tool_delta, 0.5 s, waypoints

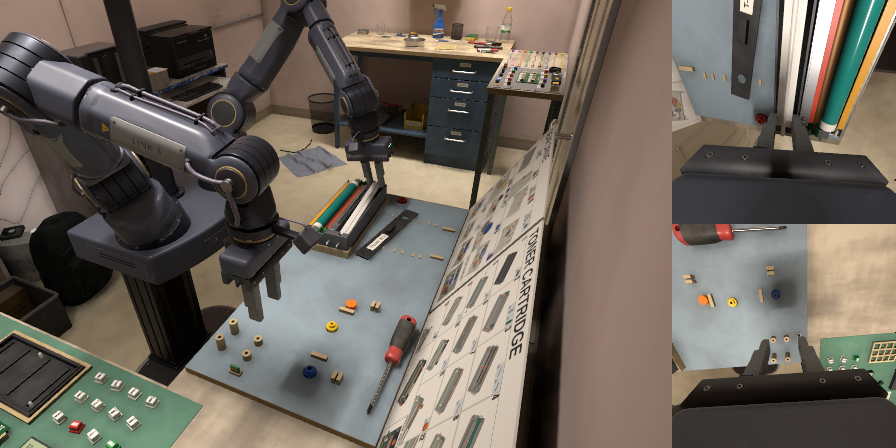R -118 469 497, 0 100 0, -42 0 -91, 40. L 91 547 1021, 20 98 4, -89 17 43, 20. Base. Camera 636, -1 55 83, 100 2 0

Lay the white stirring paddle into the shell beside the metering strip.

R500500500 L501500503501500501515 B500500500
